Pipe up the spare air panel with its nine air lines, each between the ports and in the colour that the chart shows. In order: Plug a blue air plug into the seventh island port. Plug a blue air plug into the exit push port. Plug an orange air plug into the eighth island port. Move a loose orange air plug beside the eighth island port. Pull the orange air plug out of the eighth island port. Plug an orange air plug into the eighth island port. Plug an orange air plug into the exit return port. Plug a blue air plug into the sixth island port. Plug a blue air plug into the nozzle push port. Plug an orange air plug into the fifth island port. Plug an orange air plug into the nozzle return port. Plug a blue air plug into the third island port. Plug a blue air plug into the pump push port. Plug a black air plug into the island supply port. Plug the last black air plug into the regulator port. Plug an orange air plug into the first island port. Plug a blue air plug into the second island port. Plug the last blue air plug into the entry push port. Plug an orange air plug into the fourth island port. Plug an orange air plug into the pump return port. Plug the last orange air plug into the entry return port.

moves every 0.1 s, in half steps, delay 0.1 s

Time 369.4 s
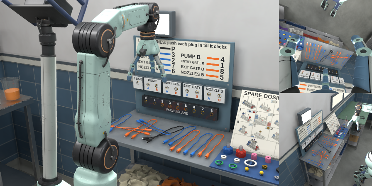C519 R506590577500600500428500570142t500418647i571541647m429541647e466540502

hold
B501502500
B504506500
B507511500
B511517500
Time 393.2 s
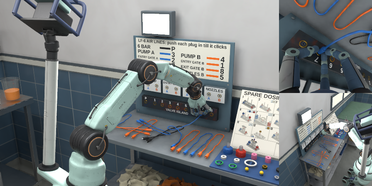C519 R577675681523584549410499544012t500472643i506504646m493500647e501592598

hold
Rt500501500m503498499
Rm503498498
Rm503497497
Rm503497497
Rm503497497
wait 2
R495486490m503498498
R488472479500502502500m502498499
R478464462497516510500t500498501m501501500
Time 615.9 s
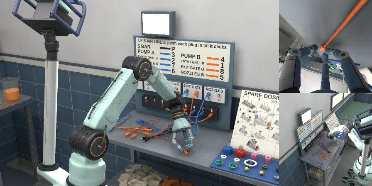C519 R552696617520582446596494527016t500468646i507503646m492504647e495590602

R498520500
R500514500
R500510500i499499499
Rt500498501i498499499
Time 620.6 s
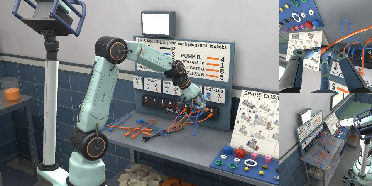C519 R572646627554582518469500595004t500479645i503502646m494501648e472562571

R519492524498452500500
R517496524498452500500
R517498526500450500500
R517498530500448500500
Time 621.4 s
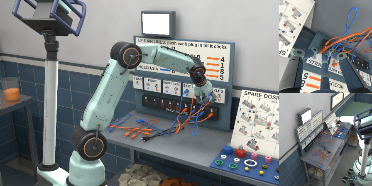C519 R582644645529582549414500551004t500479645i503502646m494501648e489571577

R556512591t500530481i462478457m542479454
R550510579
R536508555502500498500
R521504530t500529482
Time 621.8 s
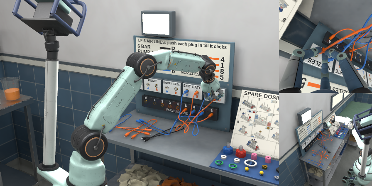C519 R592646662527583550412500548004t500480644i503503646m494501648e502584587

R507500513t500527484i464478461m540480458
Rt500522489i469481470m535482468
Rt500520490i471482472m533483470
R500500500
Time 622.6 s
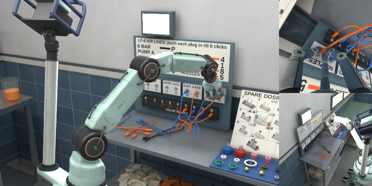C519 R594646665526582550411500545004t500480645i503503646m494501648e503587588

R509500511
R505500512
R505502510t500523488i469481470m535483468
R507502511t500526486i466479465m538481463
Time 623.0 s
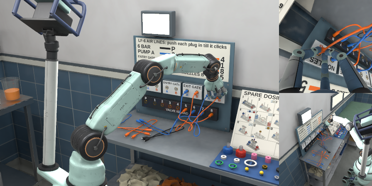C519 R595646666524583550410500543004t500480645i503503646m494501648e507591590

R507502513t500529483i463478459m540479457
R507504511t500530482i462477457m541479455
hold
hold
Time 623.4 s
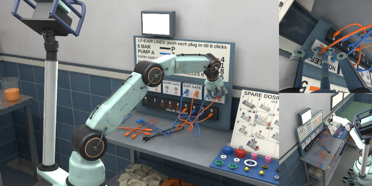C519 R596646667524583550410500544003t500481644i503503646m494501648e508593591

R507502513502502500500
R508502517500506500500
R510502517
R512504517
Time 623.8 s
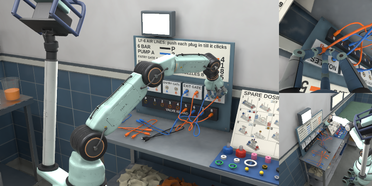C519 R596645668525583549411500546000t500488641i503501646m495497646e508594592

R511510511t500520487i464480460m538483459
R507504507m539485459
Rt500519488i463482459m539484458
Rm540484457
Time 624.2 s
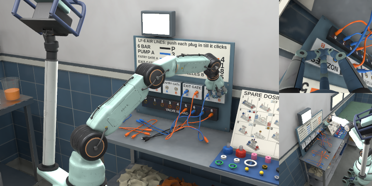C519 R597646669525583550411500546000t500490640i503499646m495496646e509595593

hold
Ri463481458
R502502502500500500500t500519487
Rm539484457
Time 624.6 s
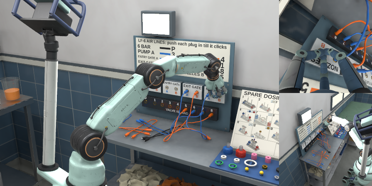C519 R597646669525583550411500545000t500490640i503499646m495496646e509595592

Rt500518487i464482458m538484457
Ri465482459
Rt500517487i466482459m537484458
Rt500514490i470484466m533486465
Rt500508494i475487475m527489474
Rt500502497i482491483m520493482
Rt500494503i490496493m510497493
Rt500478506i504505501m490503505
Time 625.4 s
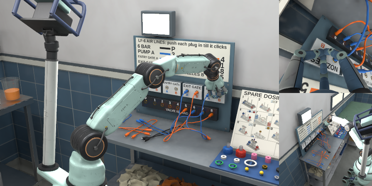C519 R597646669525583550411500545000t500487639i504498644m495495644e509595592

Rt500480507m492502505
Ri502505501
Ri499502501m491502505
Rt500499500i499501500m489502505
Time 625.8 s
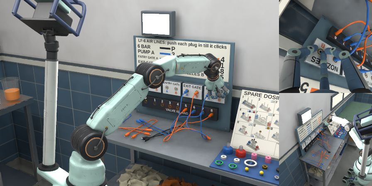C519 R597646669525583550411500545016t500467646i508503646m494497647e509595592

Rm487502505
Rt500501500i499500499m486502504
Ri499500500m485502503
Rm484502502
Ri499500500
Rm483501503
Rm482501504
Rm481501505
R498494500m482500506
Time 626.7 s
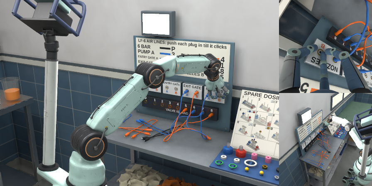C519 R597646669525583550411500545016t500468646i506504645m492497646e509595592

R491488489m484499505
R481474468m486499504
R468462443m494501503
R454462424498502500500m508504499
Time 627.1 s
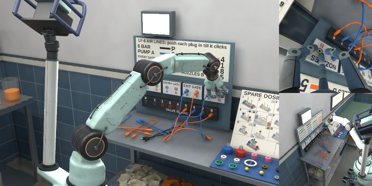C519 R594643664525583550411500545025t500468646i506504645m478496651e503585587

R443474415498506500500m513506496
R436492424496518502500m511506497
R429506437494532505500m507504496
R429514453492544505500m504502498
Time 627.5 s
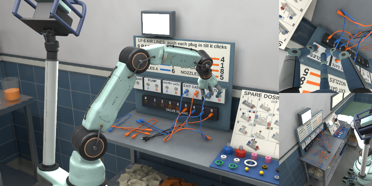C519 R583638649528583548414500551017t500468646i506504645m489501649e491573579

R432518465493548507500
R440520480491548509500m501501499
R449522491491548509500
R454524505491548511500
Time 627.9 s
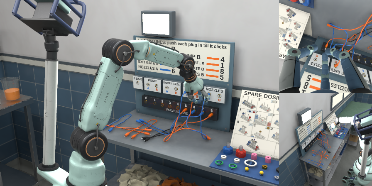C519 R569642640538587532436499577016t500468646i506504645m492503647e477565574

R455526515493550515500
R452530523492554519500
R451536529492558521500
R449546531494560523500
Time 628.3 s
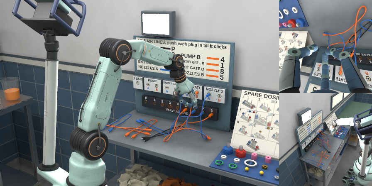C519 R557649643536593510474500597016t500468646i506504645m492504647e476567581

R451556531498558522500
R466568540502552520500
R488578556501542514500
R504584560501530508500
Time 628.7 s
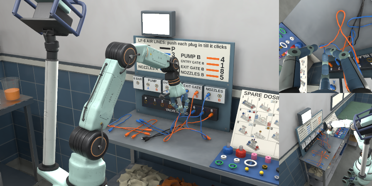C519 R549662651523597496515500599016t500468646i506504645m492504647e483575593

R515582553502518504500
R516564535502508500500
R510540515
R504520504502500500500
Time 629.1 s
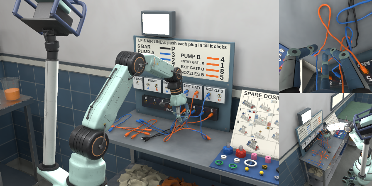C519 R551678660520598494526501596016t500468646i506504645m492504647e489585602

hold
hold
R500502500
R502510500
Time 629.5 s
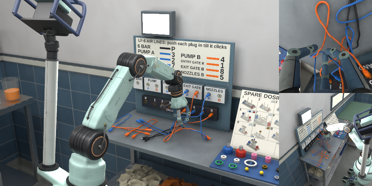C519 R552679660520598495526500596016t500468646i506504645m492504647e489585602

R504518500
R506522499
R504522498
R504518496
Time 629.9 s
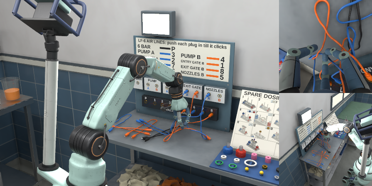C519 R553683660520598495526500596016t500468646i506504645m492504647e491587603

R502514496
hold
R500502498
hold
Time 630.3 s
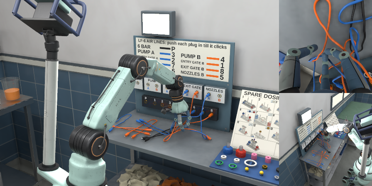C519 R553686660520598495526500596016t500468646i506504645m492504647e491587603

hold
Rt500504500i498499501m505498500
R500502500
Rt500504501i497498501m505498500
Rt500504500i495498500m507497499
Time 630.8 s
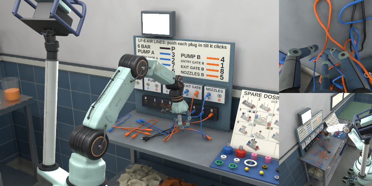C519 R553686660520598495526500596013t500471646i507503647m493503648e491587603

Rt500505500i494497499
Rt500506500
Rt500505500i494498498
Rt500505500
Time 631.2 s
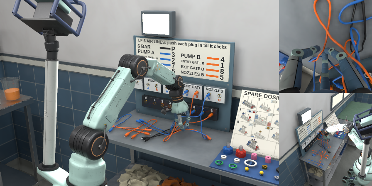C519 R553686660520598495526500596008t500477647i506501649m494501649e491587603

Rt500505500
Rt500505500
Rt500505500
Rt500505500
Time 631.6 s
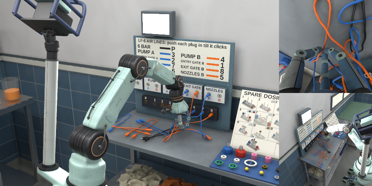C519 R553686660520598495526500596004t500482647i506501649m494501649e491587603

Rt500505500
Rt500506500
Rt500506499
Rt500507499
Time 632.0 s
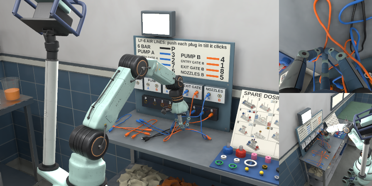C519 R553686660520598495526500596002t500486647i506502649m494502650e491587603

Rt500505497i491496495m510495494
Rt500510495i484492491m516491490
Rt500514492i479488486m522487485
R500498500t500516492i478488485m523487484
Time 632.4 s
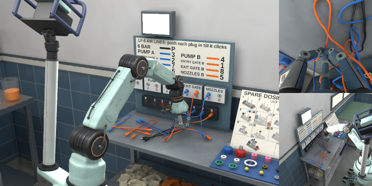C519 R553686660520598495526500596000t500488647i505502649m494503649e491587603

R494484497500504500500
R487470493500506502500
R482454486500512504500t500515492
R481448476501520508500
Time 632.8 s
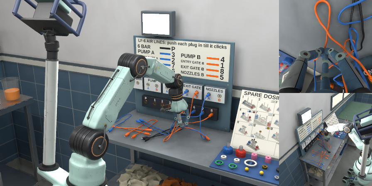C519 R552683659519598494529500596000t500488647i505501649m495502649e490586602

R480448466503528508500
R478456460503536508500
R475468454500548504500
R473480453500556502500
